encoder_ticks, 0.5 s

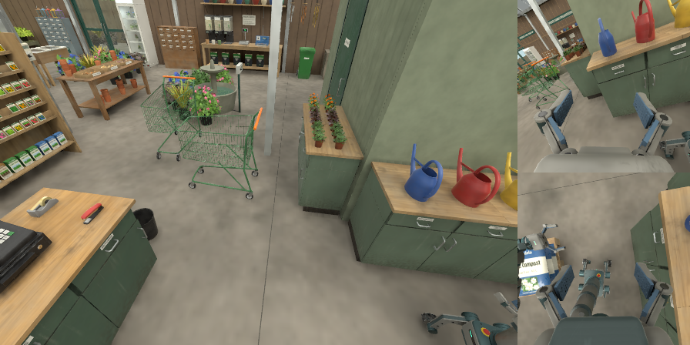R joints -25 143 64 141 -72 65 -92, 324 -112 1279, 45 4 -89, 10 -100 1, 96. L joints 0 24 -8 102 106 -64 78, 421 102 996, 25 -97 -7, -90 -21 -38, 96. Torso joints 486. Base. Camera 1324 878 1985, 26 -74 -62, -93 -36 3
1765,3675,2772,3650,1234,2784,1001,96,2048,2322,1954,3212,3250,1323,2938,96,486,0,0,2048

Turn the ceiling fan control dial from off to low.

1766,3674,2772,3652,1234,2784,1002,96,2047,2322,1954,3213,3250,1323,2938,96,486,35,9,2077
